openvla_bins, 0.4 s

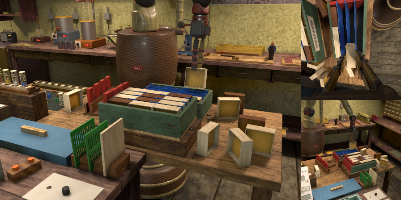R 193 -149 1159, -6 98 20, 41 -15 90, 31. Base. Camera 1211, -2 -94 -35

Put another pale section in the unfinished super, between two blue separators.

128 143 132 133 131 126 55 128 128 128
